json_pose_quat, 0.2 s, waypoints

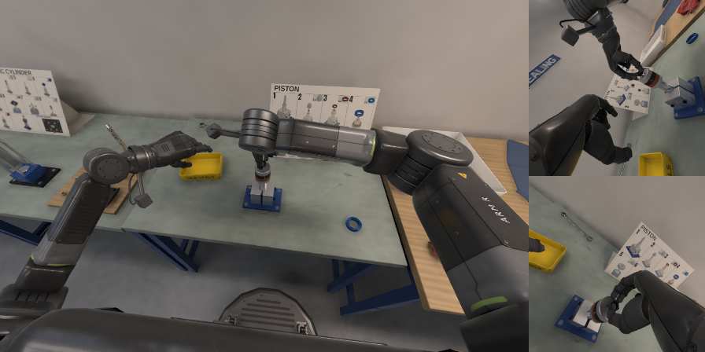R 472 55 209, 0 0 -100, 100 -8 0, 21, tips 16 30 123, 24 66 125, 6 66 125, -10 40 65, -21 39 59. L 462 245 220, 59 -16 -79, -40 79 -46, 43, tips 15 -7 125, 15 -86 126, 6 -44 74, -10 -40 66, -22 -39 60. Base. Head 6 50. Camera 75 10 639, 62 6 -78, 10 -100 0
{"right": {"position": [0.472, 0.055, 0.209], "rotation": [0.001, -0.736, -0.677, 0.001], "gripper": 0.021, "thumb": [0.016, 0.030, 0.123], "index": [0.024, 0.066, 0.125], "middle": [0.006, 0.066, 0.125], "ring": [-0.010, 0.040, 0.065], "little": [-0.021, 0.039, 0.059]}, "left": {"position": [0.462, 0.245, 0.220], "rotation": [0.274, -0.274, 0.906, -0.169], "gripper": 0.043, "thumb": [0.015, -0.007, 0.125], "index": [0.015, -0.086, 0.126], "middle": [0.006, -0.044, 0.074], "ring": [-0.010, -0.040, 0.066], "little": [-0.022, -0.039, 0.060]}, "base": [0.000, 0.000, 0.000], "head": [0.098, 0.879]}

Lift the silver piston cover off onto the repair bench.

{"right": {"rotation": [0.000, -0.736, -0.677, 0.001], "gripper": 0.019, "thumb": [0.015, 0.031, 0.124], "index": [0.024, 0.062, 0.126], "middle": [0.007, 0.062, 0.126], "ring": [-0.010, 0.040, 0.066], "little": [-0.021, 0.039, 0.060]}, "left": {"index": [0.015, -0.086, 0.125], "middle": [0.006, -0.044, 0.075], "little": [-0.021, -0.039, 0.060]}}
